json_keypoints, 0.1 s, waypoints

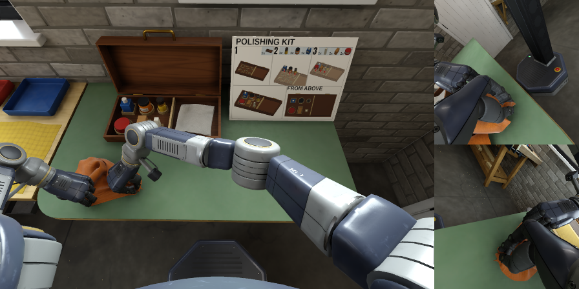R 328 278 14, 0 0 -100, -59 81 0, 0, tips 14 32 124, 23 45 124, 6 44 124, -10 40 59, -21 39 54. L 290 410 15, 1 0 -100, 24 97 0, 0, tips 15 -38 125, 23 -52 125, 7 -50 126, -10 -41 58, -22 -40 53. Base. Head 0 59. Camera 100 2 676, 52 0 -86, 0 -100 0
{"right": {"points": [327.3, 277.6, 134.3, 333.4, 269.5, 14.3, 321.6, 285.6, 14.3], "thumb": [14.3, 32.3, 123.5], "index": [23.0, 44.7, 123.8], "middle": [5.7, 43.6, 123.8], "ring": [-9.6, 40.3, 59.4], "little": [-21.1, 39.4, 54.0]}, "left": {"points": [288.9, 410.5, 135.4, 291.9, 419.7, 15.4, 287.1, 400.2, 15.5], "thumb": [14.6, -38.2, 124.9], "index": [22.6, -51.5, 125.2], "middle": [7.1, -50.0, 125.9], "ring": [-9.8, -40.6, 57.6], "little": [-21.6, -40.5, 52.5]}, "base": [0.0, 0.0, 0.000], "head": [-0.001, 1.025]}

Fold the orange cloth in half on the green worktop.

{"right": {"points": [327.8, 275.8, 136.3, 333.4, 267.5, 16.3, 321.6, 283.6, 16.3], "thumb": [18.4, 63.7, 110.3], "index": [17.7, 31.1, 117.3], "middle": [3.6, 31.3, 114.9], "ring": [-9.7, 41.4, 57.3], "little": [-21.4, 41.3, 51.4]}, "left": {"points": [289.2, 410.6, 139.4, 291.9, 419.8, 19.4, 287.1, 400.1, 19.5], "thumb": [19.2, -74.0, 107.3], "index": [19.5, -35.9, 117.8], "middle": [3.7, -32.1, 115.1], "ring": [-9.8, -42.2, 55.9], "little": [-21.4, -41.0, 51.2]}, "base": [0.5, 0.0, 0.000], "head": [-0.007, 1.011]}
